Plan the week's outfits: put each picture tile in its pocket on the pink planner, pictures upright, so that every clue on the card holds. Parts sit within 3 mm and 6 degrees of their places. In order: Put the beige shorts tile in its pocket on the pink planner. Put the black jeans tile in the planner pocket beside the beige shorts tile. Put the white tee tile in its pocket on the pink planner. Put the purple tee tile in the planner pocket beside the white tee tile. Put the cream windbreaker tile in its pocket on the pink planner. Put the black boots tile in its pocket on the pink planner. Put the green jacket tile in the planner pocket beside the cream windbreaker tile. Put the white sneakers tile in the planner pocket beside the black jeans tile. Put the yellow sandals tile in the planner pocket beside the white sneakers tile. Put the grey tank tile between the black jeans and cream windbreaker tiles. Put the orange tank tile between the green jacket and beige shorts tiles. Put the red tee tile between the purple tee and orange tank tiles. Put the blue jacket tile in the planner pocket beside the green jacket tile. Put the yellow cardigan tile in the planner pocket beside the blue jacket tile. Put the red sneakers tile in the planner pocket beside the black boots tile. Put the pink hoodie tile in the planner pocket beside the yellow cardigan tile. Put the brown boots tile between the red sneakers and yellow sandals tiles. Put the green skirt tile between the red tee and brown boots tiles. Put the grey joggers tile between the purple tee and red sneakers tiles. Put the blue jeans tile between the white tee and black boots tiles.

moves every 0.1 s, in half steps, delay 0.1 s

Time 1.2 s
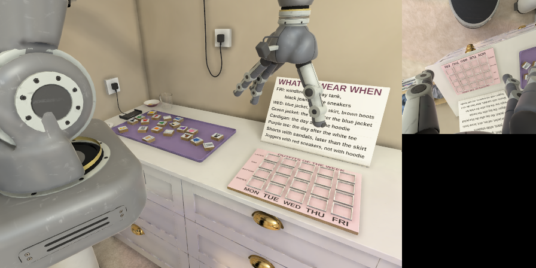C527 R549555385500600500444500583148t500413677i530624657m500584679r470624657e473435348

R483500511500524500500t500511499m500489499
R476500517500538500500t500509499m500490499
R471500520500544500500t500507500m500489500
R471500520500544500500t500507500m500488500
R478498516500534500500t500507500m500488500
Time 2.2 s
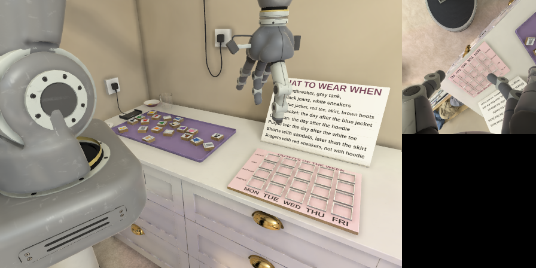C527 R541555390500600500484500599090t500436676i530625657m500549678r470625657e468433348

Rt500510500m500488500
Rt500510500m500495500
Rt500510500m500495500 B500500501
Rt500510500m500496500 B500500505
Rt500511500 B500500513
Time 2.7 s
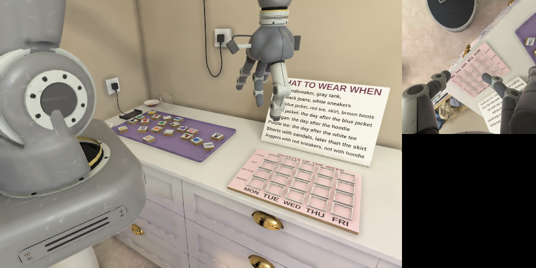C527 R540555391500600500484500599065t500449676i530625657m500538678r470625657e468434348

Rt500512500 B500500521
R498500502t500505499i500499501m500491498r500499501 B500500528
Rt500502500i500501500m500499500r500501500 B500500535
Rt500505499i500500501m500495499r500500501 B500500542
Rt500504500i500499500m500504501r500499500 B500500549
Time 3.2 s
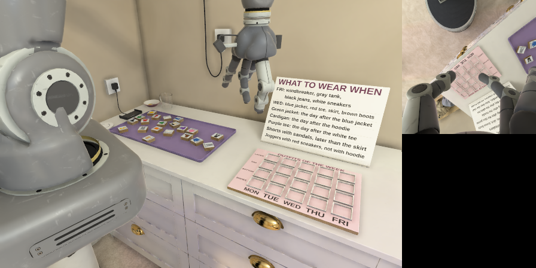C527 R531555402500600500472500596050t500459676i530625657m500533677r470625657e464434352

R500500502t500503500i500499500r500499500 B500500554
R500500502500498500500i500501499r500501499 B500500560
B500500565
R498500500 B500500569
B500500573
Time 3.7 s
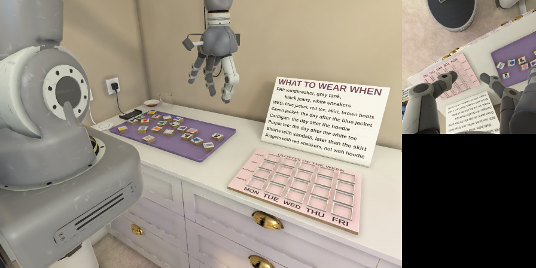C527 R504555424500600500447500585051t500462676i530625657m500536678r470625657e455434357

B500500576
B500500579
B500500581
B500500582
B500500582
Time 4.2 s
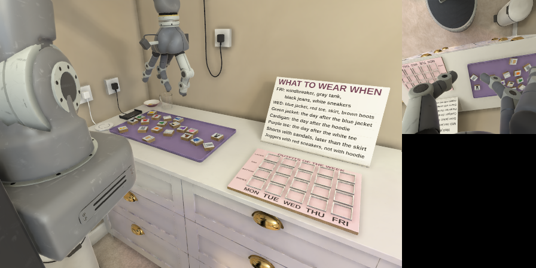C527 R472555439500600500426500567051t500462676i530625657m500536678r470625657e441434361

B500500582
B500500581
B500500580
B500500578
B500500575
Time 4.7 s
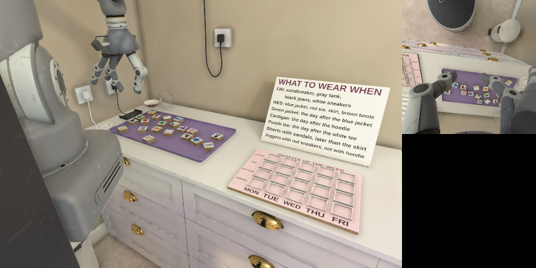C527 R432555444500600500409500542051t500462676i530625657m500536678r470625657e427434360

B500500571
B500500567
B500500562
B500500556
B500500551
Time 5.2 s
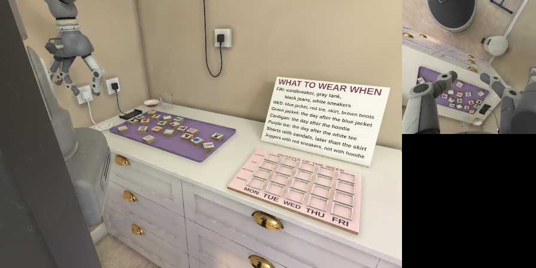C527 R400555439500600500402500518051t500462676i530625657m500536678r470625657e416434357

B500500545
R502500500 B500500538
B500500531
B500500524
B500500516
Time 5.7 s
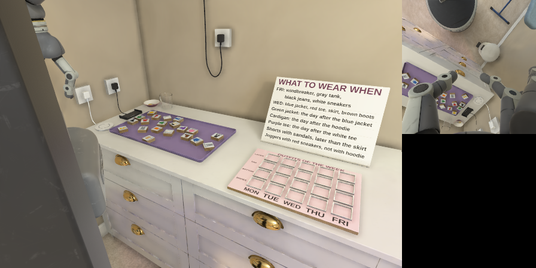C527 R383555432500600500400500503051t500462676i530625657m500536678r470625657e410434353

R502500500 B500500509
B502500503
B510500500
R500500502 B523500499
B535500499
